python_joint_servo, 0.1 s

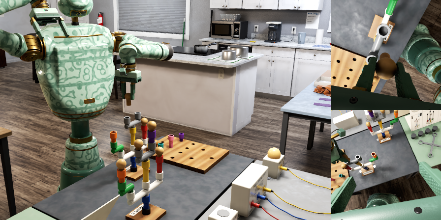R joints 133 60 -66 137 -110 122 -152, 291 -204 640, 61 14 -78, 22 -98 0, 110. L joints 86 23 -81 100 128 -121 58, 425 65 362, -2 -1 -100, -86 -51 2, 32. Torso joints 480. Base. Camera 1771 -721 781, -77 57 -30, 59 81 1
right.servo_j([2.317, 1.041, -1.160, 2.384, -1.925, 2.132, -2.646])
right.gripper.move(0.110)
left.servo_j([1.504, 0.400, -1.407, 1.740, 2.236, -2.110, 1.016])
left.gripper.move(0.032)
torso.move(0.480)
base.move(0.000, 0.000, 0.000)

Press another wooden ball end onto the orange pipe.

right.servo_j([2.315, 1.043, -1.159, 2.386, -1.924, 2.129, -2.645])
left.servo_j([1.522, 0.228, -1.395, 1.520, 2.219, -2.122, 0.971])
left.gripper.move(0.000)
base.move(0.000, 0.000, -0.001)
